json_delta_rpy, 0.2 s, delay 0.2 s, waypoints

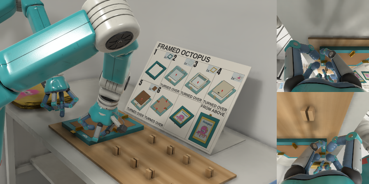R 406 -131 808, -6 34 -94, -80 54 25, 6, tips 0 0 123, 20 0 91, 0 20 91, -19 0 91. L 369 74 806, 6 -34 -94, 58 77 -24, 6, tips 0 0 123, 19 0 91, 0 -20 91, -19 0 91. Base. Camera -22 -1038 1300, 50 80 -33, 86 -51 7

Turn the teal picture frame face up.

{"right": {"position": {"x": -1.8, "y": 6.7, "z": -19.5}, "rotation": {"roll": 0.0, "pitch": -0.1, "yaw": 0.0}, "thumb": {"thumb_x": 0.0, "thumb_y": 0.5, "thumb_z": 0.3}, "index": {"index_x": -0.7, "index_y": 0.0, "index_z": 0.3}, "middle": {"middle_x": 0.0, "middle_y": 0.2, "middle_z": 0.5}, "ring": {"ring_x": -0.1, "ring_y": 0.0, "ring_z": -0.1}}, "left": {"position": {"x": 1.4, "y": -7.5, "z": -19.8}, "rotation": {"roll": 0.4, "pitch": -0.2, "yaw": -0.1}, "index": {"index_x": 0.4, "index_y": 0.0, "index_z": 0.8}, "middle": {"middle_x": 0.0, "middle_y": -0.2, "middle_z": -0.1}, "ring": {"ring_x": -0.4, "ring_y": 0.0, "ring_z": 0.7}}, "base": {"forward": -0.7, "left": 0.0, "turn_left": 0.0}}
